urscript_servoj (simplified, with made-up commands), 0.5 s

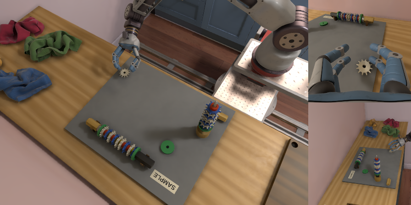R joints 74 58 84 69 75 -50, 668 -532 76, 84 35 -42, 39 -92 0, 49, tips 18 -33 146, 18 33 147, -18 32 146, -18 -32 147. Torso joints 418. Base. Camera 1074 -55 853, -37 -30 -88, -57 82 -4
servoj([1.2887, 1.0058, 1.4639, 1.2078, 1.3033, -0.8730])
rq_move(155)
set_thumb([0.018, -0.033, 0.146])
set_index([0.018, 0.033, 0.147])
set_middle([-0.018, 0.032, 0.146])
set_ring([-0.018, -0.032, 0.147])
set_torso([0.418])
set_base([0.000, 0.000, 0.0000])

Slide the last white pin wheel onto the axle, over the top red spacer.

servoj([1.2981, 1.0348, 1.4248, 1.2222, 1.2961, -0.8635])
set_middle([-0.018, 0.033, 0.146])
set_ring([-0.018, -0.033, 0.147])
set_base([0.000, 0.000, -0.0001])
